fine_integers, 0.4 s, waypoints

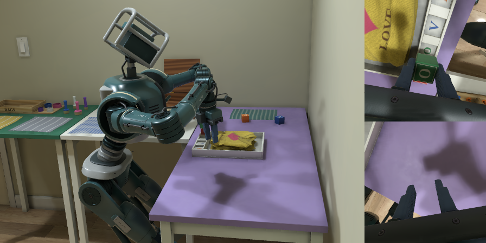R 364 -132 936, 8 9 -99, 70 -71 -1, 35. L 284 198 891, 0 1 -100, -100 -1 0, 35. Base. Camera 582 -1645 1497, -20 93 -31, 98 20 -5
36445,-13236,93610,-28527,-11637,-1757,3501,28417,19803,89075,-22312,22089,139,3502,0,0,0

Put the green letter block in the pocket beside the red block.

36448,-13239,93616,-28528,-11635,-1760,3501,28204,19578,87167,-22162,22238,139,3,4,-27,-1
